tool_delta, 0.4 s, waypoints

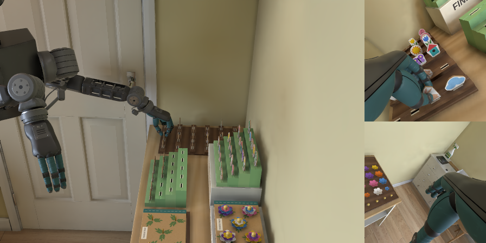R -317 688 860, 0 100 0, 48 0 -88, 96, tips 15 -12 123, 21 106 124, 4 106 125, -13 107 122. L -71 1092 1661, 12 99 0, -99 12 5, 9, tips 15 -35 124, 24 -58 125, 7 -59 125, -10 -40 66. Base. Camera 1151, 1 53 85, 100 -1 0

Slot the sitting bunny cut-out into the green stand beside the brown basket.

R500500500 L500501503500500500491t500495500i500507500m500507500r500500500 B500500500
